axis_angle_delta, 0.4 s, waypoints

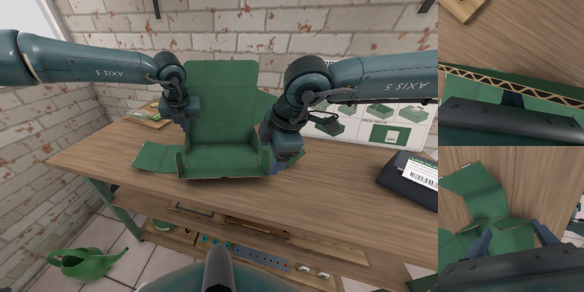R 411 -136 87, 26 0 -97, -97 -3 -26, 84. L 549 112 89, 38 1 -93, 3 -100 0, 0. Base. Head 0 38. Camera 114 0 351, 79 0 -61, 0 -100 0

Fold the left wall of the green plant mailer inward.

right position: 1.8 0.1 -0.3; rotation: 0.00 1.00 0.01 1.5; gripper: 8.1
left position: -0.1 0.1 -1.3; rotation: 0.20 0.98 0.00 1.4
base: 0.0 0.0 0.0
